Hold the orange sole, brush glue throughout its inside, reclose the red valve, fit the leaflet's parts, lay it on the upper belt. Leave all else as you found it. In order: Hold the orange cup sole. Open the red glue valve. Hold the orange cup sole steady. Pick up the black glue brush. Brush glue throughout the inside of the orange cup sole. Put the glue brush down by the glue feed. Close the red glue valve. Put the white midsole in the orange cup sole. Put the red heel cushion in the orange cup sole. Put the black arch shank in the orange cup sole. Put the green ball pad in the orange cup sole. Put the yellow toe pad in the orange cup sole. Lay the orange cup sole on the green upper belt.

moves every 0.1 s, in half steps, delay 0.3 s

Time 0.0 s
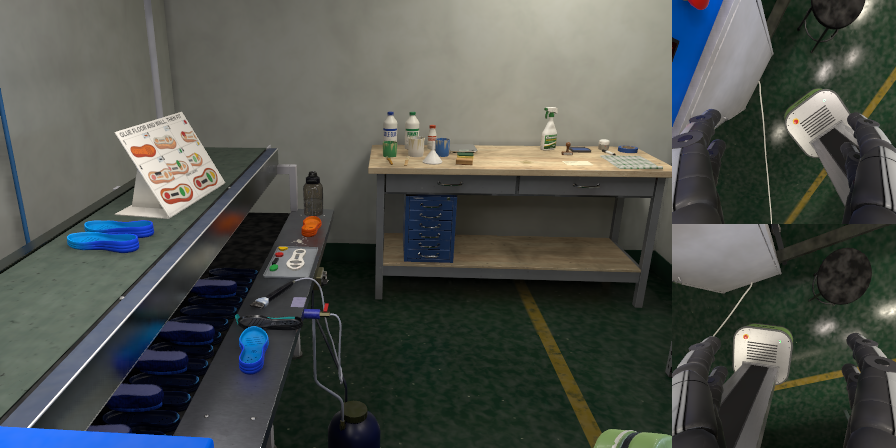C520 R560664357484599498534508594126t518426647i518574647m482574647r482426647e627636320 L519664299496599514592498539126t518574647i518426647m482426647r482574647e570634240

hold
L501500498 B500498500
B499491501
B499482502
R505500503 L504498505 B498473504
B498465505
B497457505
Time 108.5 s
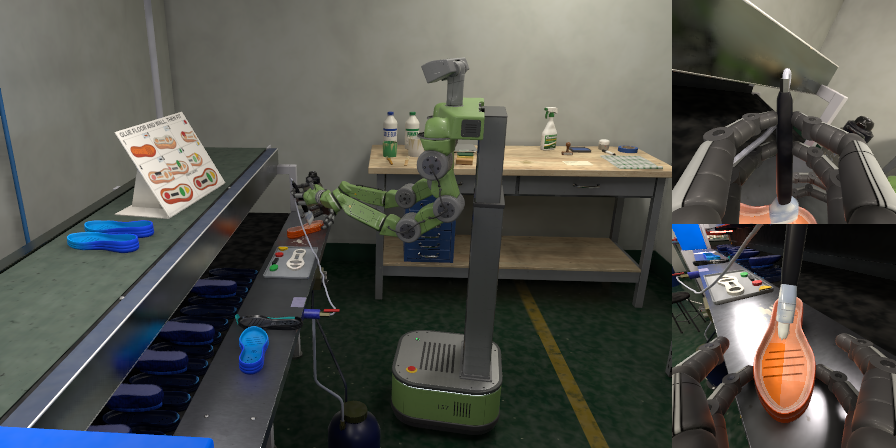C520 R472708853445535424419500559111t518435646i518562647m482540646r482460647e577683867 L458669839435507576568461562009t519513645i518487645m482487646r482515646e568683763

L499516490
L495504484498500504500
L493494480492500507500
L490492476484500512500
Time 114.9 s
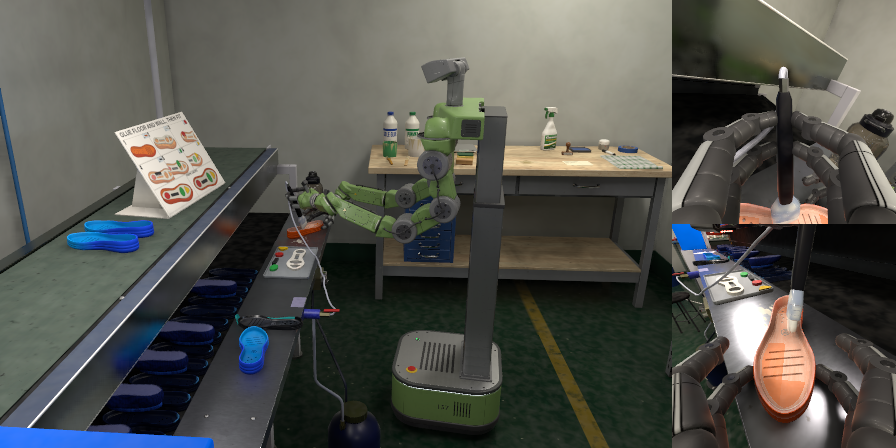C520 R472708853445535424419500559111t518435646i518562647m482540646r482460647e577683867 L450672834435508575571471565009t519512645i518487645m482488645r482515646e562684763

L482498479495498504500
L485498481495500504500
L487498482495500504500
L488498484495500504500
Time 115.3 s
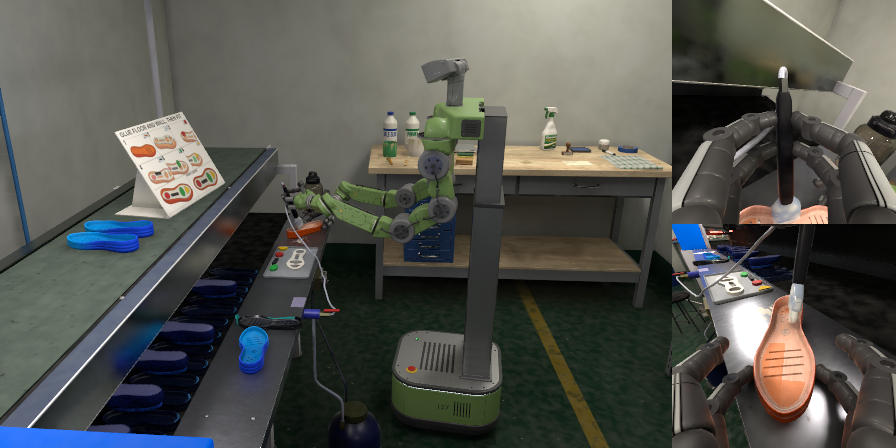C520 R472708853445535424419500559111t518435646i518562647m482540646r482460647e577683867 L446672831434508575571472565009t519512645i518487645m482488645r482515646e560684763

L491498484
L492498482496500503500
L490496481
L493486487498500504500
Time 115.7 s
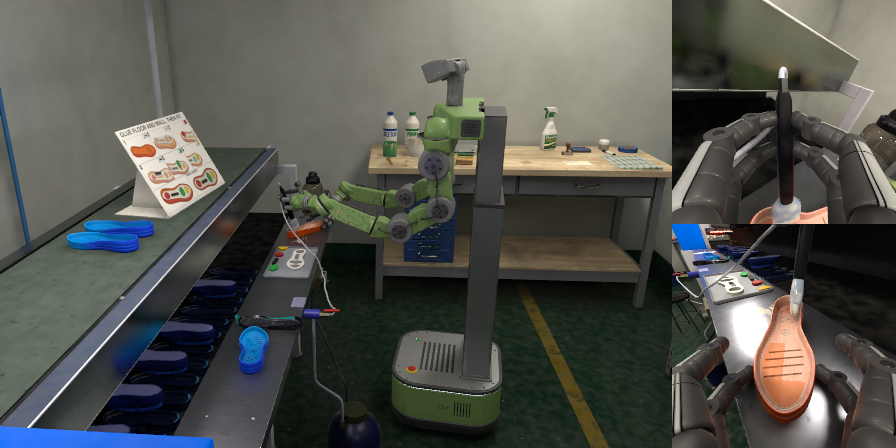C520 R472708853445535424419500559111t518435646i518562647m482540646r482460647e577683867 L443672827434509575571476566009t519512645i518487645m482488645r482515646e557683762

L499476497
L528474524506500497500
L561486551513500489500
L579500568517502486500
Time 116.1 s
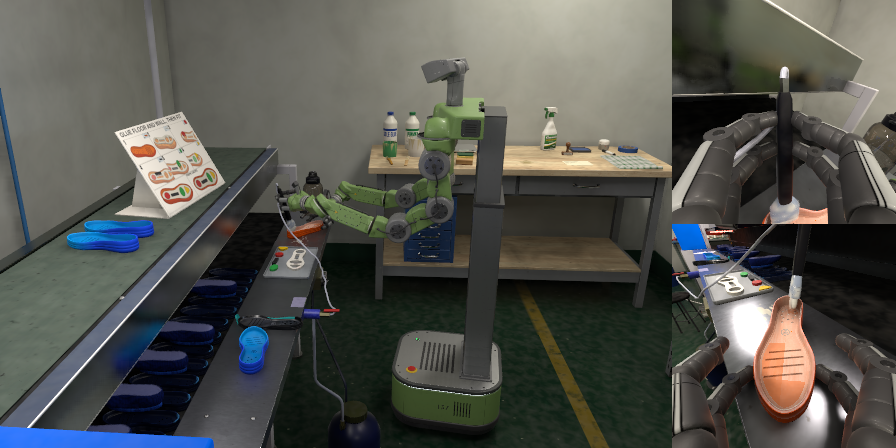C520 R472708853445535424419500559111t518435646i518562647m482540646r482460647e577683867 L441671824434510574571477566009t519513645i518487645m482487645r482515646e556683762

L582502572518502484500
L580504571519502485500
L576506566518502487500
L553518545512502491500
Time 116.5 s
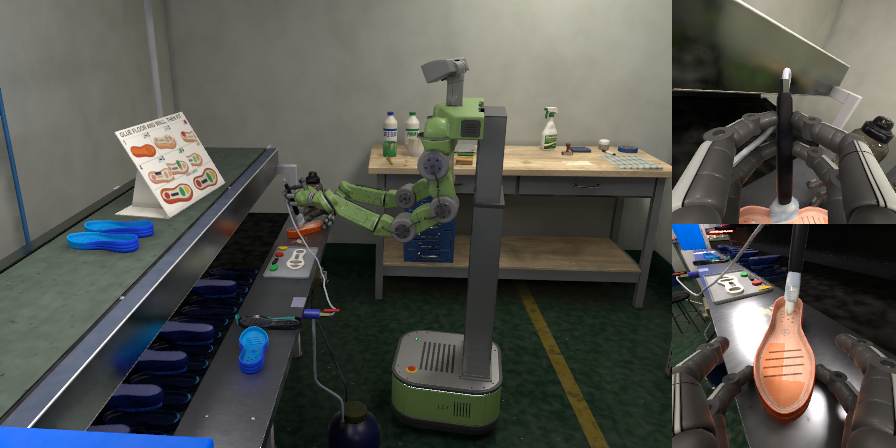C520 R472708853445535424419500559111t518435646i518562647m482540646r482460647e577683867 L450669832434508575570469564009t519513645i518487645m482487645r482515646e563683763

L527528522
L506524501503500499500
L497514489
L494500481496502503500
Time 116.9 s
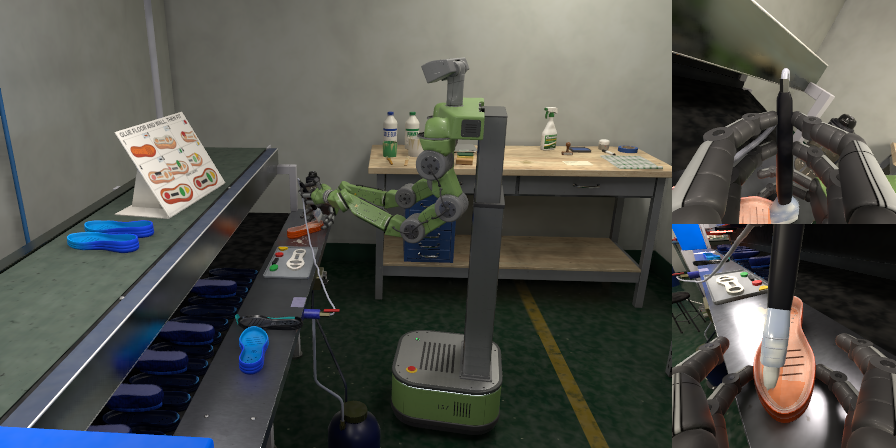C520 R472708853445535424419500559111t518435646i518562647m482540646r482460647e576683867 L464671845436506576567455560009t519513645i518487645m482487645r482515646e572684763

L494494478492502507500
L491492479486500513500
L488492480483498514500
L485492481487500511500
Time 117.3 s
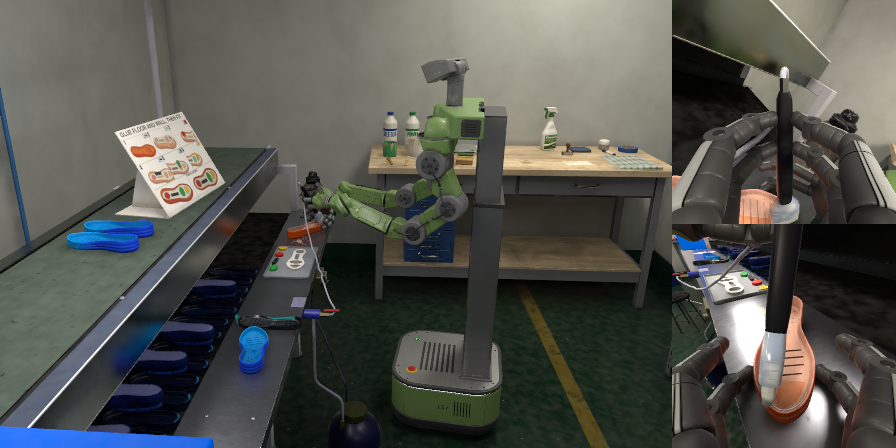C520 R472708853445535424419500559111t518435646i518562647m482540646r482460647e576683867 L464674844436505576567455559009t519513645i518487645m482487645r482515646e572685762

L485494481491500509500
L484498480
L485498481496500503500
L483498482
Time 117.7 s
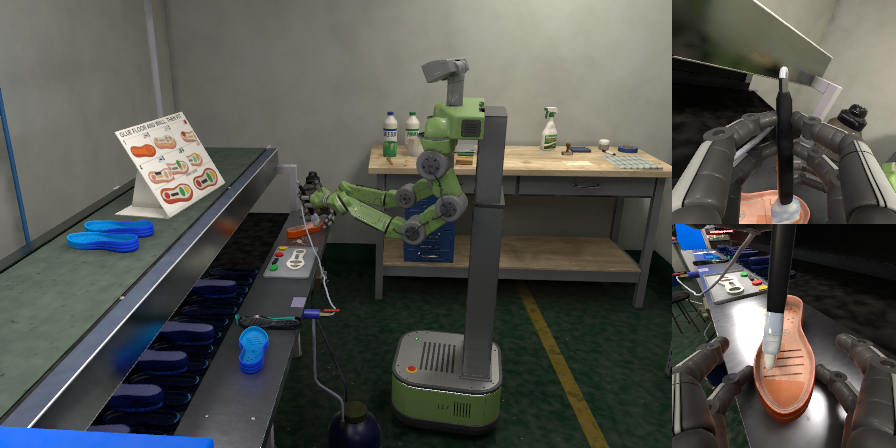C520 R472708853445535424419500559111t518435646i518562647m482540646r482460647e576683867 L462673840435507576570466563009t519513645i518487645m482488645r482515646e571685762

L483498482
L481498481498498504500
L482498479
L484498480496500503500
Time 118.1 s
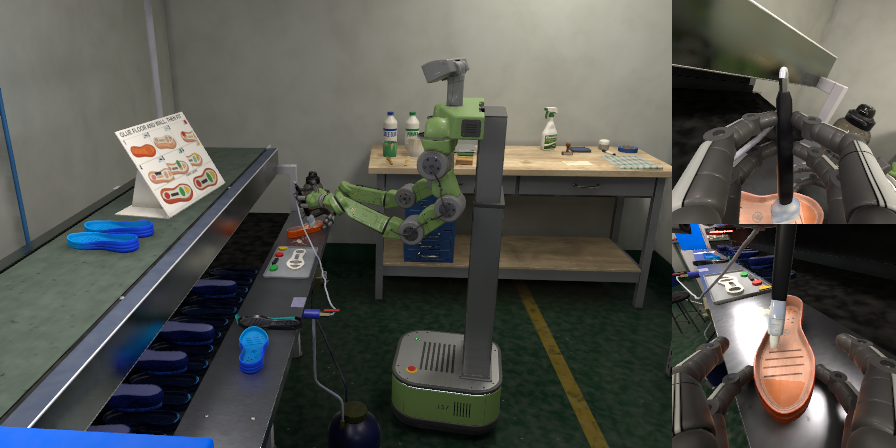C520 R472708853445535424419500559111t518435646i518562647m482540646r482460647e576683867 L458672837435508576571469564009t519513645i518487645m482488645r482515646e569685762

L484498480
L484498480496500503500
L484498480
L484498480498498504500
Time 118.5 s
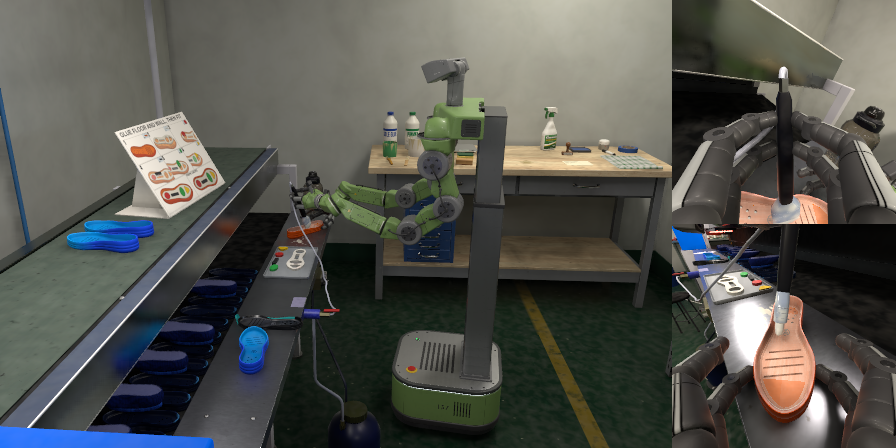C520 R472708853445535424419500559111t518435646i518562647m482540646r482460647e577683867 L454672833435508575571471564009t519512645i518487645m482488645r482515646e567685762

L483498482
L483498482496500503500
L484498480495500504500
L484498482495500504500
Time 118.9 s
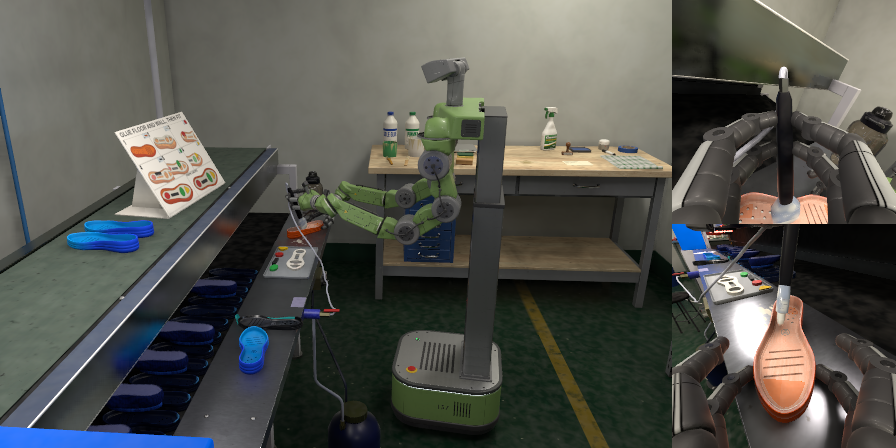C520 R472708853445535424419500559111t518435646i518562647m482540646r482460647e577683867 L451672829434508575571472565009t519512645i518487645m482488645r482515646e564685761

L487498486496500503500
L489496487496500503500
L489496487498498504500
L487500486
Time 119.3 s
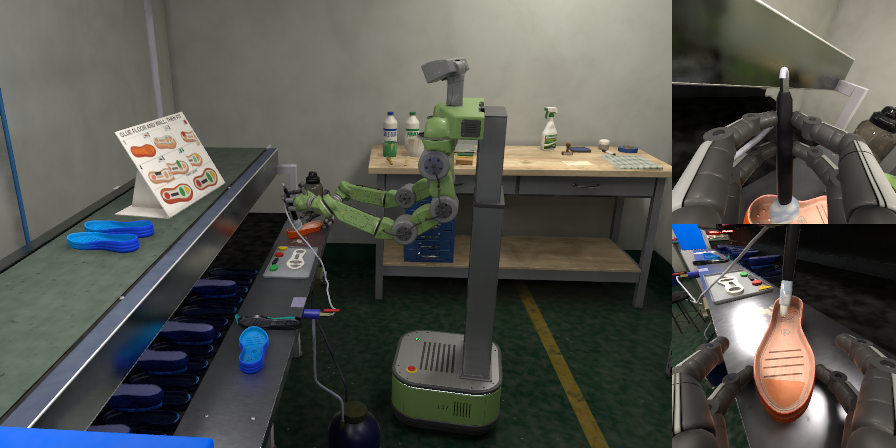C520 R472708853445535424419500559111t518435646i518562647m482540646r482460647e577683867 L447672825434509575571475566009t519513645i518487645m482487645r482515646e561684761

L488496484499500502500
L496478495496500503500
L506458510495500504500
L517448527493500508500
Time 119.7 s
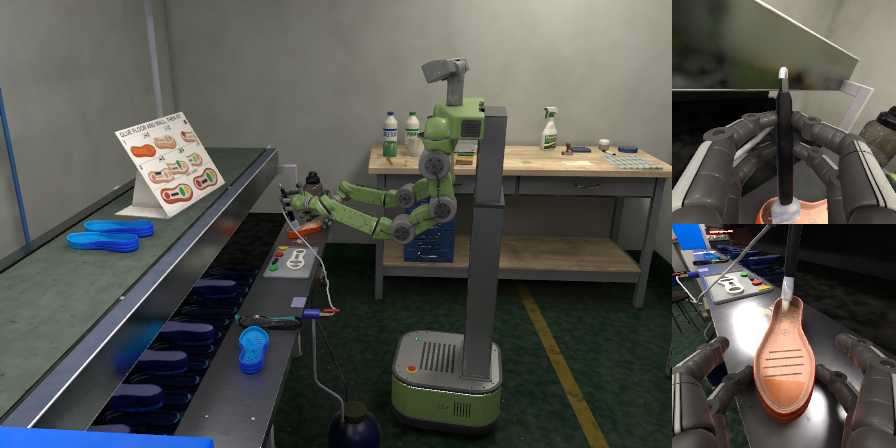C520 R472708853445535424419500559111t518435646i518562647m482540646r482460647e577683867 L444672823433509574571477567009t519512645i518487645m482488645r482515646e559684761

L522454535491500509500
L517470527
hold
hold
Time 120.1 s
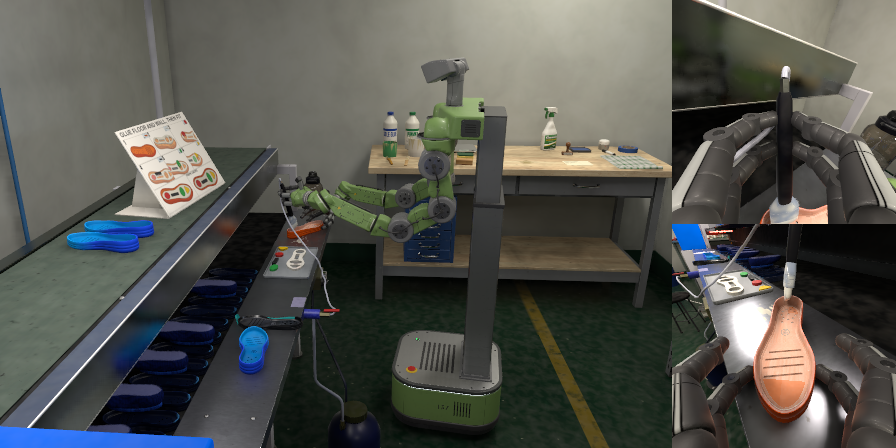C520 R472708853445535424419500559111t518435646i518562647m482540646r482460647e577683867 L444666824433509574572481567009t519513645i518487645m482487645r482515646e558682761

L501498498
hold
L505498503
L517506518507502495500
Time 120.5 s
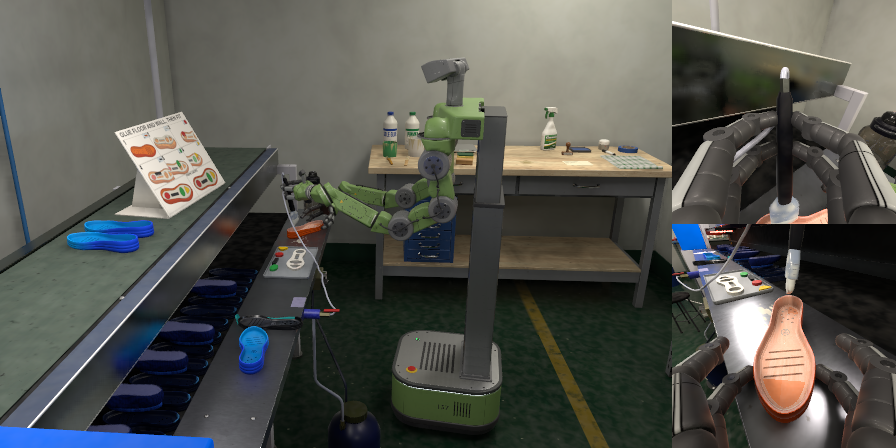C520 R472708853445535424419500559111t518435646i518562647m482540646r482460647e577683867 L446662828433510574572485568009t519513645i518487645m482487645r482515646e559681763

L533514540516502488500
L550522563522500480500
L560526578526500478500
L562528579527502480500
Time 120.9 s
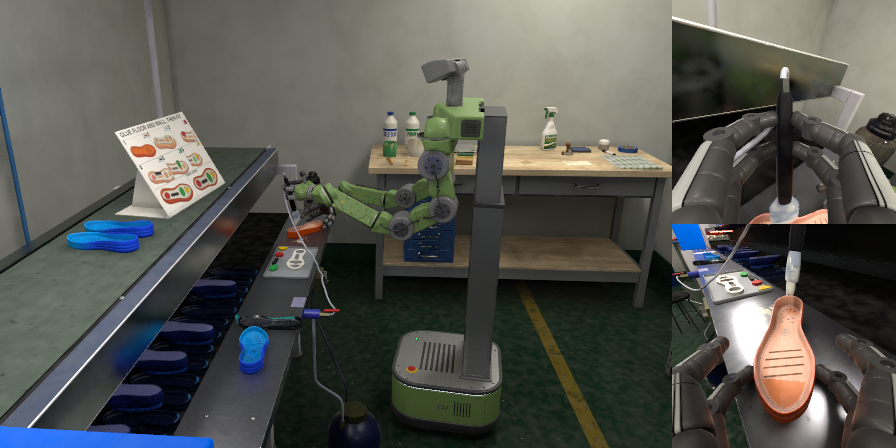C520 R472708853445535424419500559111t518435646i518562647m482540646r482460647e577683867 L448663830434509574572481567009t519513645i518487645m482487645r482515646e559681763

L553528570523502483500
L533532543516500488500
L513534514
L497522496
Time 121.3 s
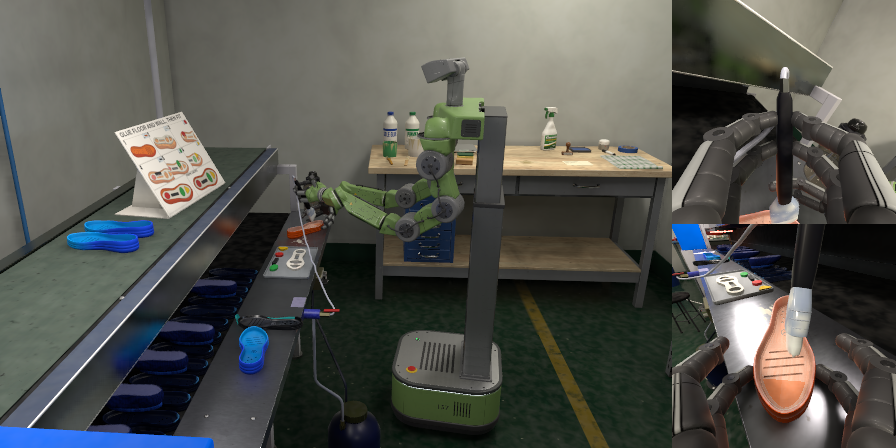C520 R472708853445535424419500559111t518435646i518562647m482540646r482460647e577683867 L459669846435506576568459561009t519513645i518487645m482487645r482515646e566683764

L488506489496502503500
L482496483492502507500
L484490480488500509500
L509478487495500504500
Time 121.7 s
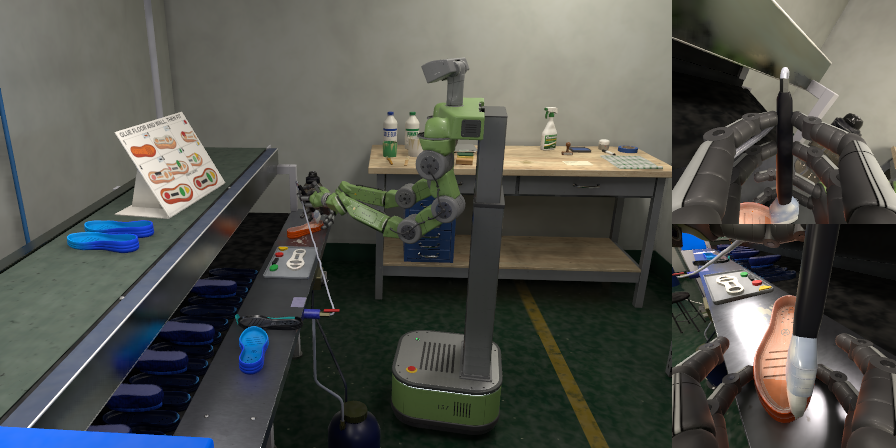C520 R472708853445535424419500559111t518435646i518562647m482540646r482460647e576683867 L461674849435505576566454559009t519513645i518487645m482487645r482515646e569685765

L536472497505500496500
L540490501508500493500
L530514500508500493500
L510524494
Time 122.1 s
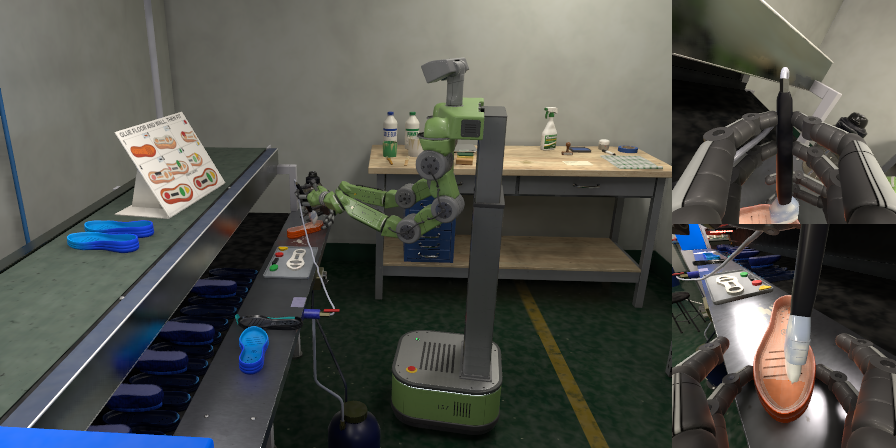C520 R472708853445535424419500559111t518435646i518562647m482540646r482460647e577683867 L461672846435506576568459561009t519513645i518487645m482487645r482515646e568685764

L497516489
L493504483495500504500
L494492478491500509500
L493476480490500510500
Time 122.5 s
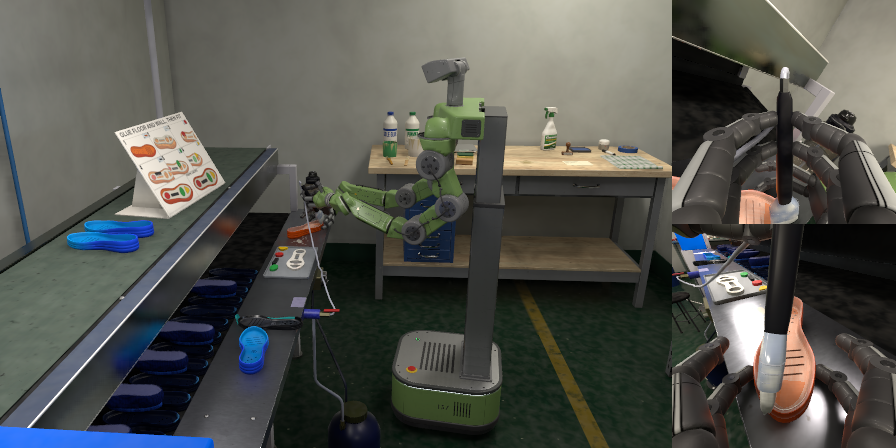C520 R472708853445535424419500559111t518435646i518562647m482540646r482460647e576683867 L465674846435505576566453559009t519513645i518487645m482487645r482515646e573685762

L483464482491500509500
L456468467488500509500
L429482450487498511500
L416490441487498511500
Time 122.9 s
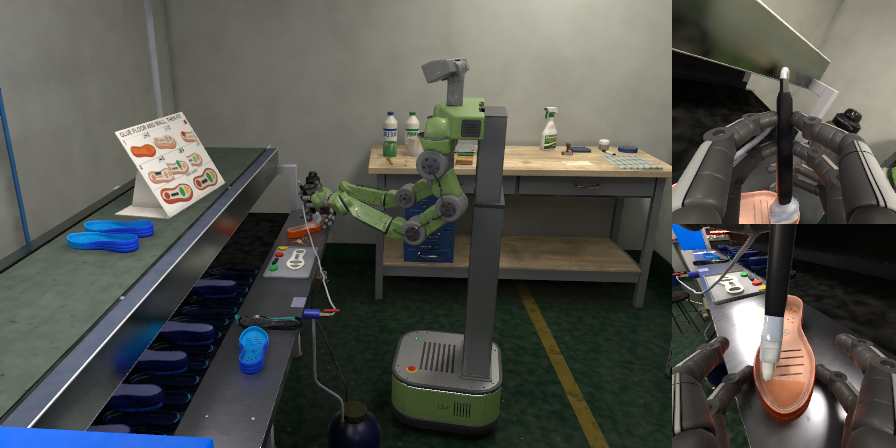C520 R472708853445535424419500559111t518435646i518562647m482540646r482460647e576683867 L463671842435506576568461561009t519513645i518487645m482487645r482515646e572686762

L425496446488498509500
L456510464492498507500
L485524485
L493522487496498503500
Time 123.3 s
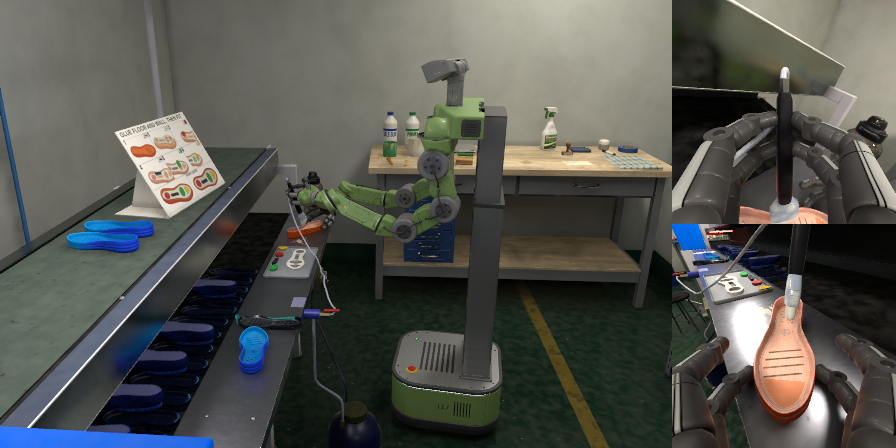C520 R472708853445535424419500559111t518435646i518562647m482540646r482460647e577683867 L449668832434508575571471565009t519513645i518487645m482487645r482515646e563684763

L486510479
L484500475496500503500
L486498479496500503500
L490492481
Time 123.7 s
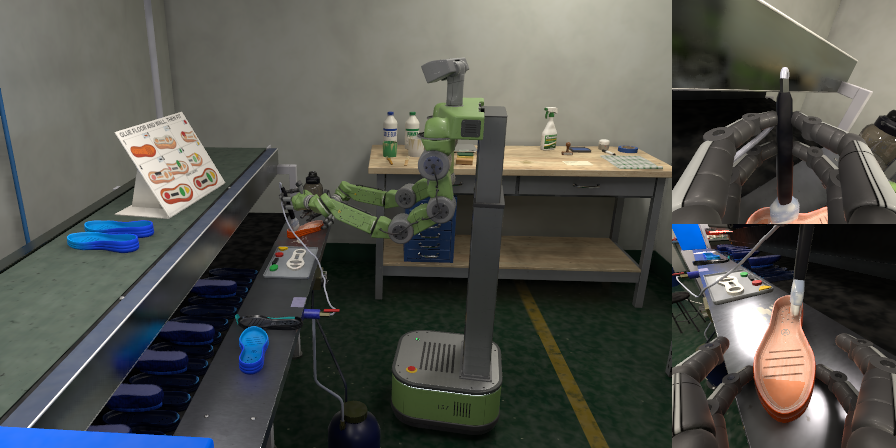C520 R472708853445535424419500559111t518435646i518562647m482540646r482460647e577683867 L444672828433508574571476566009t519513645i518487645m482487645r482515646e559684762

L495488488
L517480511504500497500
L545480538509500491500
L568488560516500488500
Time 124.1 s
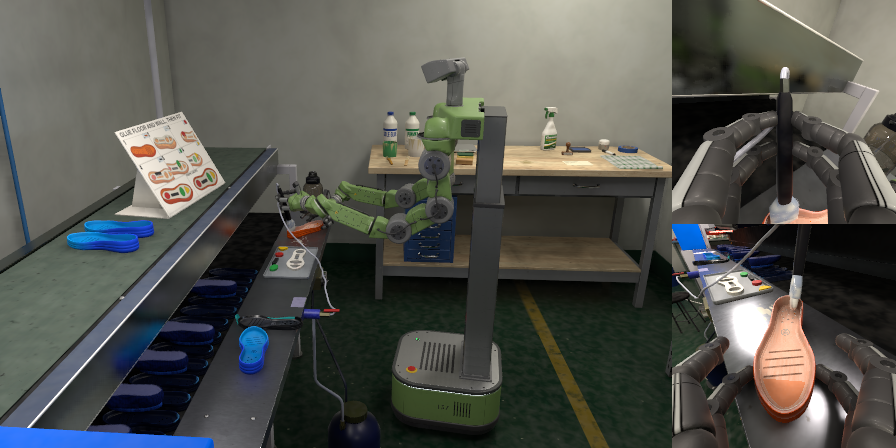C520 R472708853445535424419500559111t518435646i518562647m482540646r482460647e577683867 L441671824433509574571478567009t519513645i518487645m482487645r482515646e556683762

L578498570518502487500
L582504574519502485500
L580506571518502484500e546510500
L562514554513502489500
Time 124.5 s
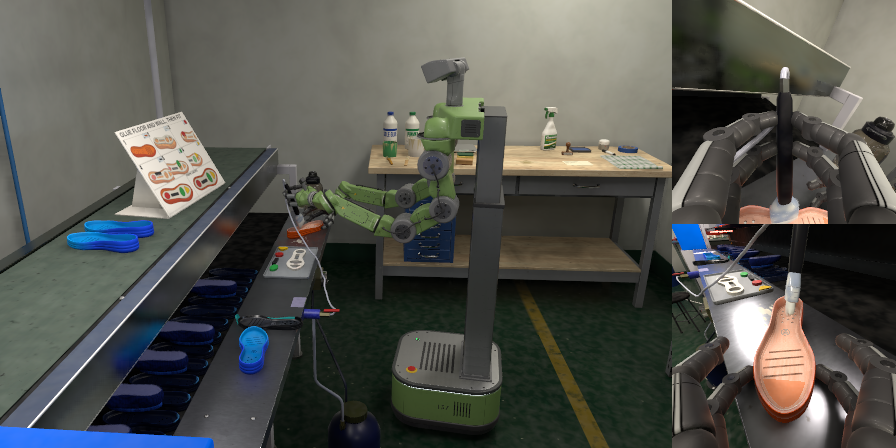C520 R472708853445535424419500559111t518435646i518562647m482540646r482460647e577683867 L450669832434508575569468565009t519513645i518487645m482487645r482515646e561683762

L537520532510502494500
L516522509
L501518494
L495508484496502503500
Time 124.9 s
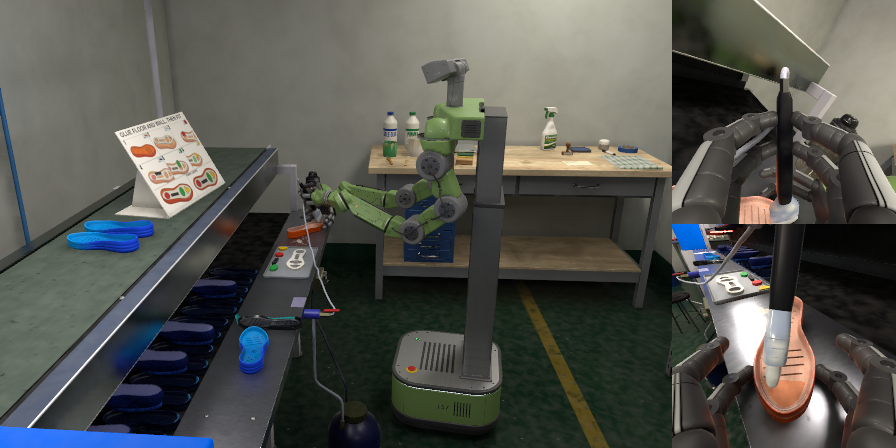C520 R472708853445535424419500559111t518435646i518562647m482540646r482460647e576683867 L464671845435506576566455560009t519513645i518487645m482487645r482515646e571685763

L494496481494500506500
L495482484491500509500
L491470484488500509500
L474462472484500512500
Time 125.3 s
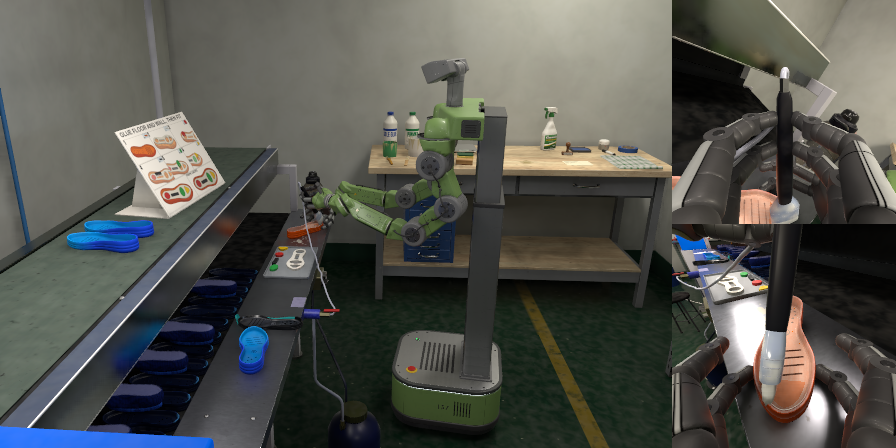C520 R472708853445535424419500559111t518435646i518562647m482540646r482460647e576683867 L464674844436505576567456559009t519513645i518487645m482487645r482515646e572687762

L455462457483498514500
L440466447482498516500
L437470445482498516500
L445474450483498514500
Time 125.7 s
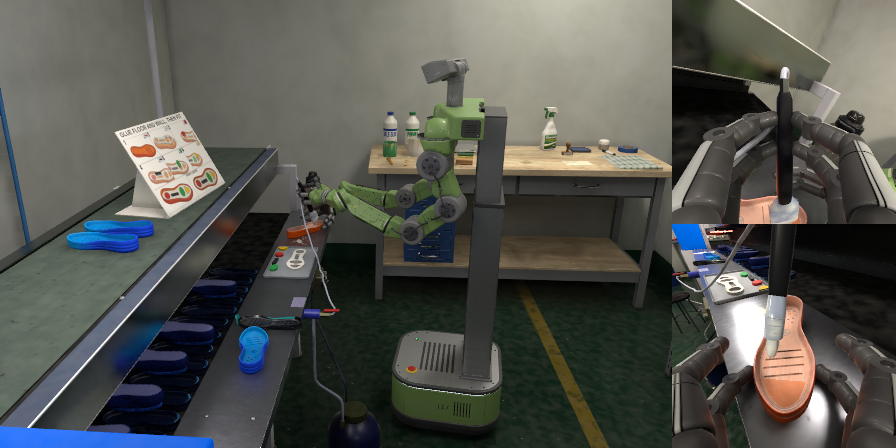C520 R472708853445535424419500559111t518435646i518562647m482540646r482460647e577683867 L460668839435507576570466563009t519513645i518487645m482487645r482515646e570685762

L459478462487498511500
L480486478492500507500
hold
L501498498
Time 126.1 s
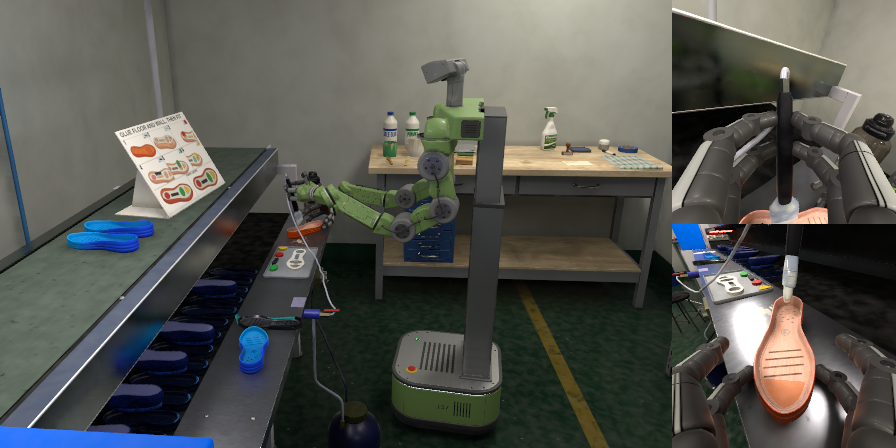C520 R472708853445535424419500559111t518435646i518562647m482540646r482460647e577683867 L448663829433509574572481567009t519513645i518487645m482487645r482515646e561683763

L502498501500498500500
hold
hold
hold
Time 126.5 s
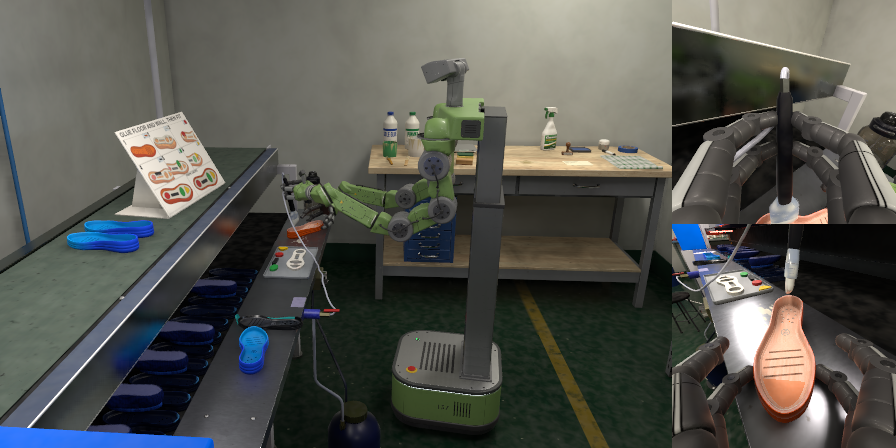C520 R472708853445535424419500559111t518435646i518562647m482540646r482460647e577683867 L446662827433510574572485567009t519513645i518487645m482487645r482515646e558682762

hold
L516508518508500493500
L531518540518502484500
L547528564526502478500
L556530578532502474500
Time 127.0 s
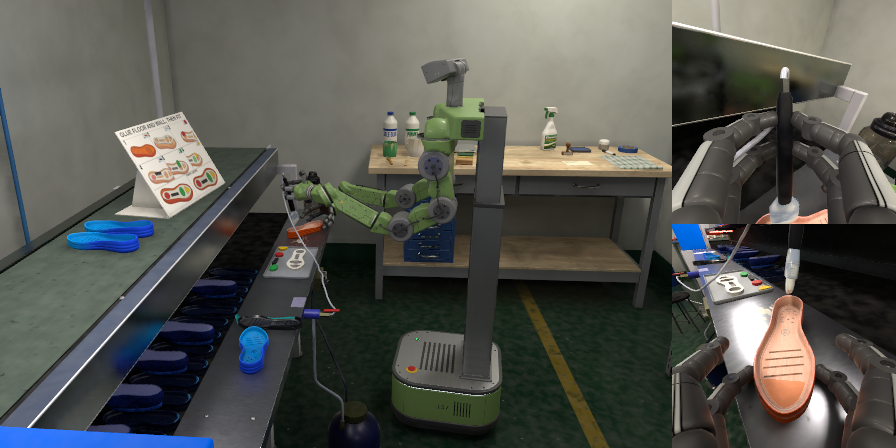C520 R472708853445535424419500559111t518435646i518562647m482540646r482460647e577683867 L446662828433510573572484568009t519513645i518487645m482487645r482515646e559682763

L555536575529502475500
L544536561526502478500
L524534536516502488500
L508528515
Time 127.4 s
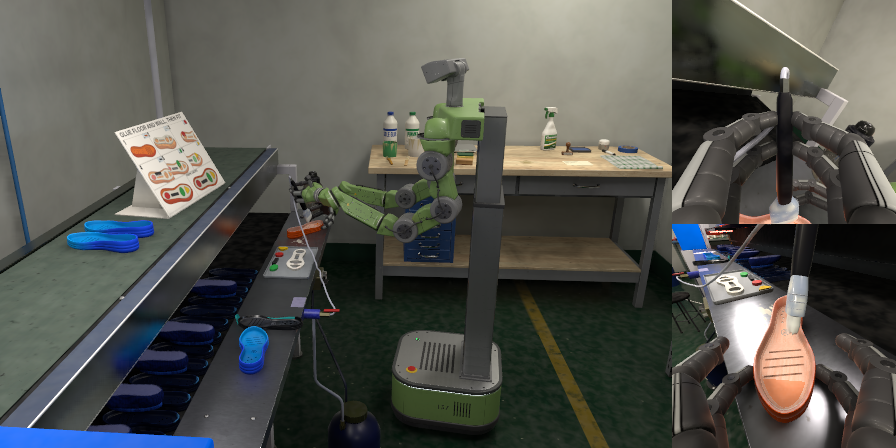C520 R472708853445535424419500559111t518435646i518562647m482540646r482460647e577683867 L456668841435506576568460562009t519513645i518487645m482487645r482515646e564684764

L509518500
L518508492500500500500
L522502485
L520502484
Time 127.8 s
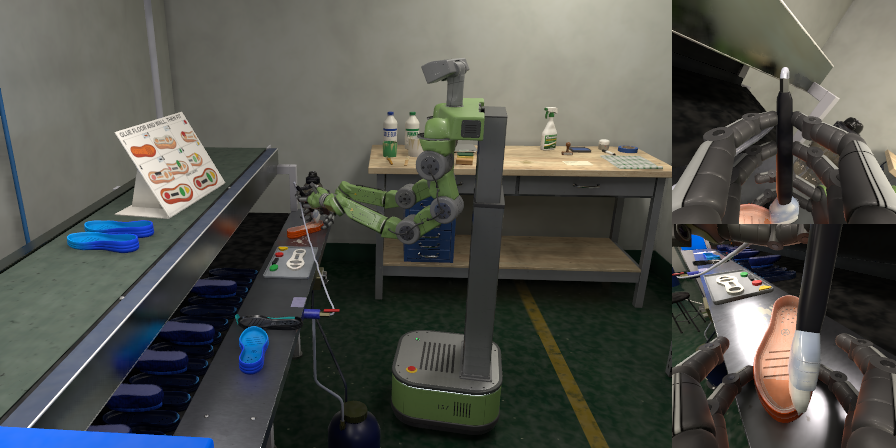C520 R472708853445535424419500559111t518435646i518562647m482540646r482460647e577683867 L460675848436504577565449557009t519513645i518487645m482487645r482515646e567686765

L511500488
hold
L494500506
L488500514
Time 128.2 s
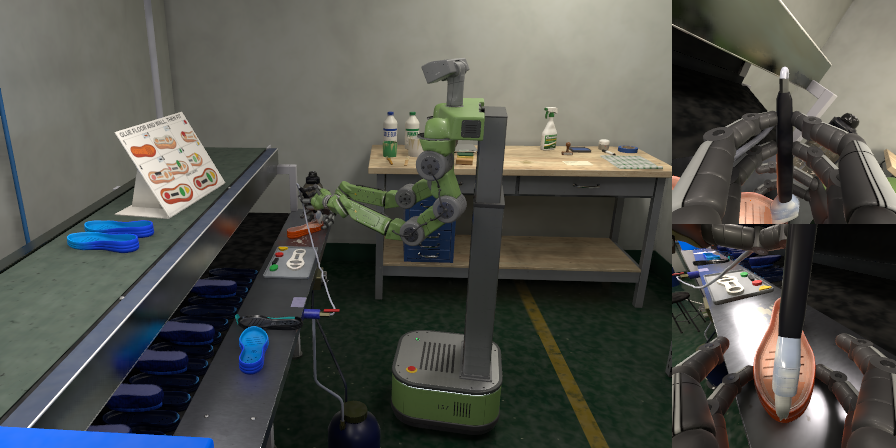C520 R472708853445535424419500559111t518435646i518562647m482540646r482460647e577683867 L464675845436504576565449557009t519513645i518487645m482487646r482515646e571687763

L483500514
L484498509
L498498499
L515498492
